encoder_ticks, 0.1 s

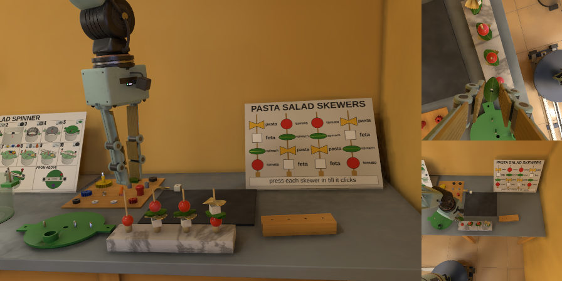R joints -30 23 123 0 32 89, 549 303 175, 2 1 -100, -85 -53 -2, 30. Torso joints 155. Base. Camera 405 -496 404, 40 89 -21, 90 -42 -6
1703,2313,3453,2044,2411,3059,30,155,0,0,2048

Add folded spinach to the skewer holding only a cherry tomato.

1702,2305,3464,2045,2421,3059,0,155,0,0,2048
